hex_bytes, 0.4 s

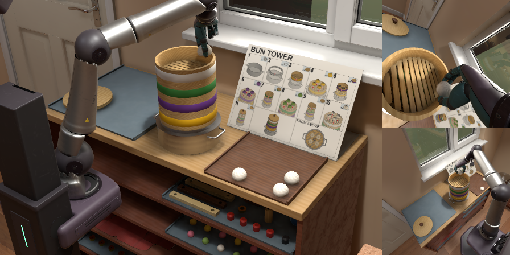R 8 712 1652, 10 100 1, -11 0 99, 36, tips 15 20 125, 24 71 126, 6 71 125, -10 42 59, -22 41 54. Base. Camera 1045, -2 52 86, 100 5 0

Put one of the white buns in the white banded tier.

81981A8047FB7FC7F6C76800800800800800800800800800800800800800800800800800800
